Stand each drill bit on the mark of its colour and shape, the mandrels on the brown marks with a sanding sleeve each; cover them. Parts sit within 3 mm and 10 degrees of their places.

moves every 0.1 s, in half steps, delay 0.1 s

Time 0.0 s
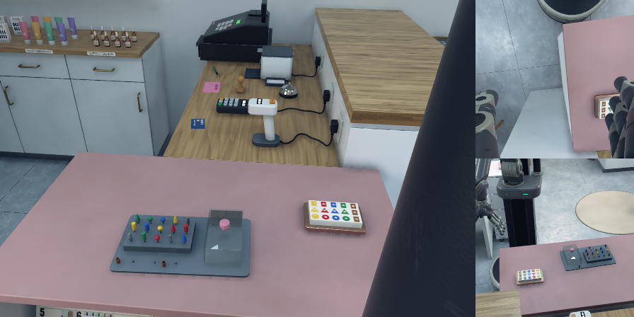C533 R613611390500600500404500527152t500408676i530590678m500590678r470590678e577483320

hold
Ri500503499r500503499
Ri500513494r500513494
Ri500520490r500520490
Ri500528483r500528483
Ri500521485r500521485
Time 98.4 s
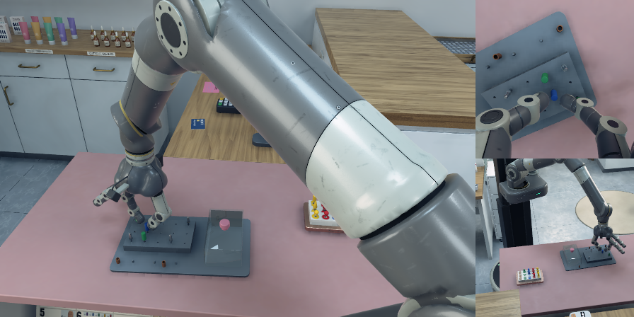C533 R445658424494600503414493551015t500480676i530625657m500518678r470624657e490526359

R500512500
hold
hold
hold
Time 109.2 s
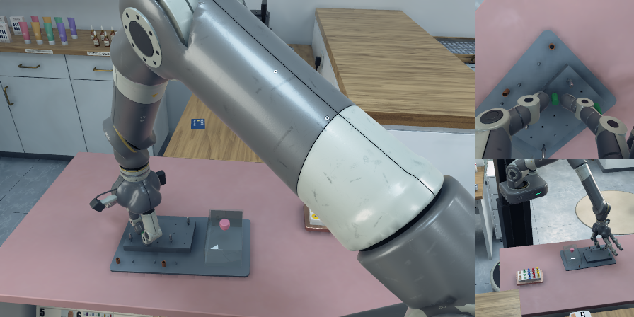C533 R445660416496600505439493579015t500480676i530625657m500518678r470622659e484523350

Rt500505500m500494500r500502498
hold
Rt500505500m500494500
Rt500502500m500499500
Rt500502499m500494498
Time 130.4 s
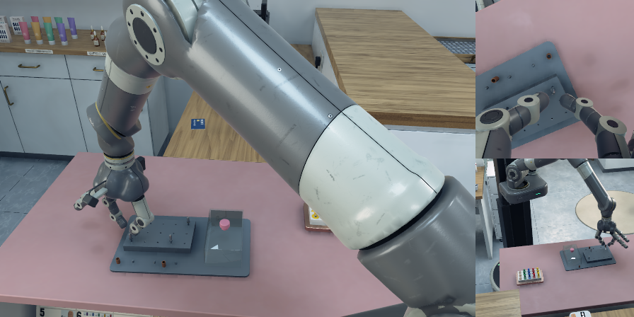C533 R436654416494600504414493551014t500480676i530625657m500517678r470624658e485524351

R502526500
R500526500
R500520500
R500514500
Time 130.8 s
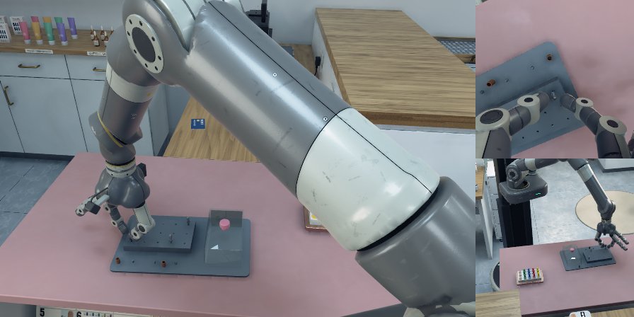C533 R436660416494600503414493551014t500480676i530625657m500517678r470624658e484527352

hold
hold
hold
hold
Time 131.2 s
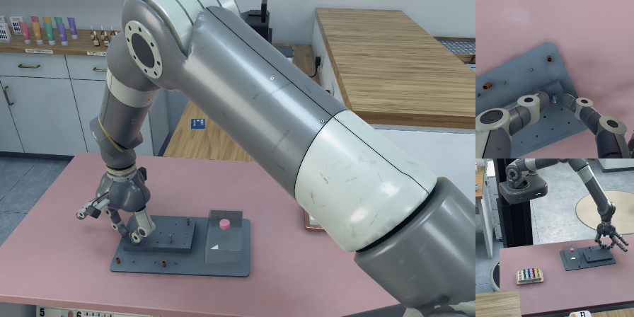C533 R436661416494600504414493551014t500480676i530625657m500517678r470624658e484527353

Rt500504500m500495500
Rt500505500
Rm500494500
Rt500505500m500494500
Rt500505500m500494500
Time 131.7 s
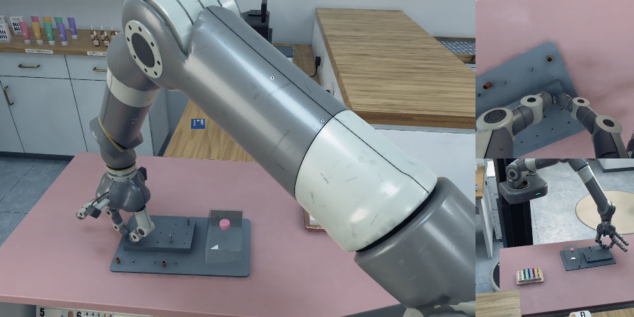C533 R436661416494600504414493551004t500484676i530625657m500512679r470624658e484527353

Rt500501500m500498499
Rt500503498i500497502m500493496r500499500
Rt500506497i500493506m500489494r500496504
R500498500i500492506m500488494r500492507
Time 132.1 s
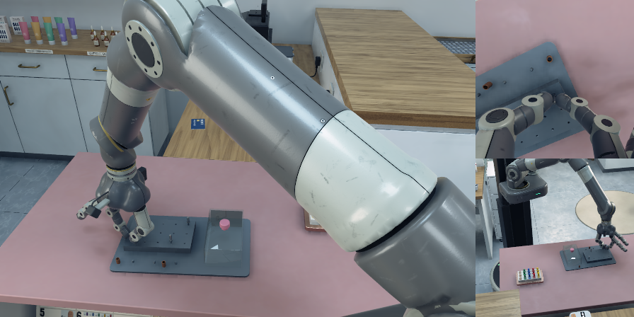C533 R436661416494600504414493551002t500485676i530622659m500510678r470620661e484527353

R500484500t500507497i500492506r500492506
R502466502i500492506r500492506
R512444503500506500500i500492505m500489496r500493505
R529434505500512500500t500507497i500492505r500493505
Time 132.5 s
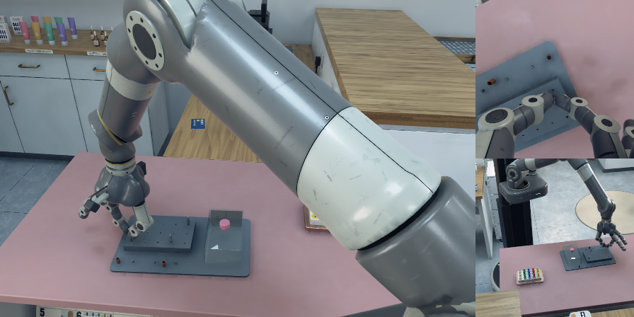C533 R437654417494600504415493553001t500486675i530612667m500510678r470611668e486523351

R559442509498516500500i500492505
R588460514498520500500i500493504
R605480519500522500500i500493504r500499500
R607492518500522498500i500493504r500501499
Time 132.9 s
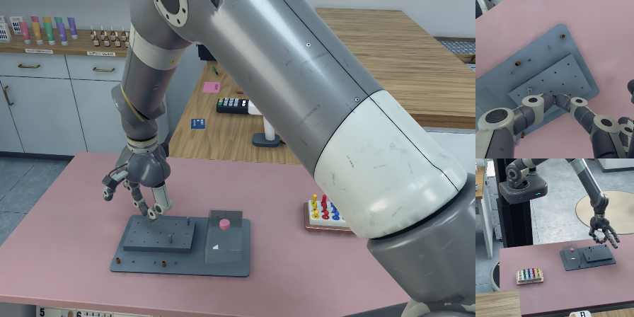C533 R455644420494600505424492564001t500486675i530603672m500510678r470606671e494512350

R607498518498522498500i500494503r500500499e533476508
R607500520498522498500i500494503r500496502
R609500520500522500500r500494503
R609500518500522500500r500493504
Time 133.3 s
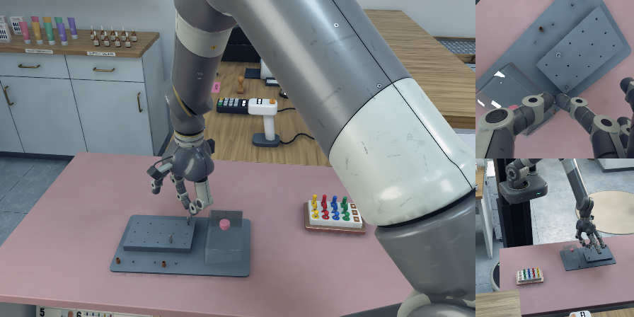C533 R478644424495600505436493576001t500486675i530596675m500510678r470603672e503506352

R607498518500522498500
R607500518500520498500r500496502
R607500518498520500500
R609500518498522500500
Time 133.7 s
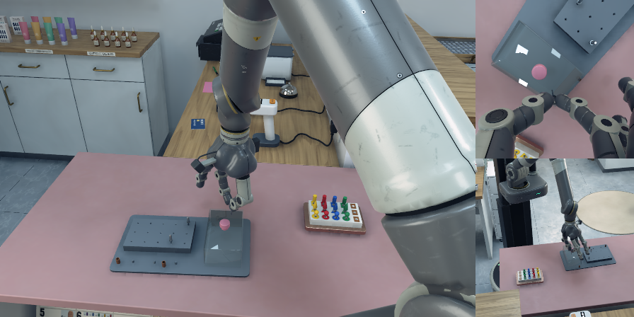C533 R502644428496600506449493586001t500486675i530595676m500510678r470598675e513504356

R607500518500522498500r500498500e534498516
R605502519500522498500e532500517
R607500518500522500500r500498501e538500520
R609500518500522500500
